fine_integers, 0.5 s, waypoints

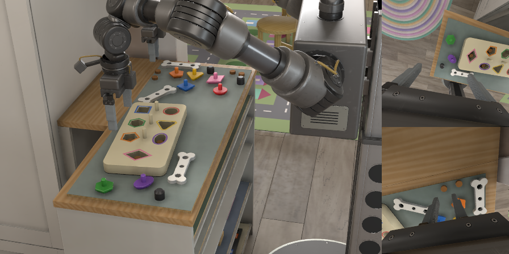R 654 -364 99, 0 0 -100, -4 -100 0, 31. L 540 330 259, 0 0 -100, 0 -100 0, 110. Base. Camera 44 1634 1024, 20 -84 -51, -98 -22 -4
65381,-36373,9909,31390,-652,-12,3077,54023,33034,25874,31411,2,1,11000,0,0,0

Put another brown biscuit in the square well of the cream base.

65502,-36033,2444,31393,-645,-50,3077,54055,33031,25851,31412,3,-1,11000,-25,0,-4
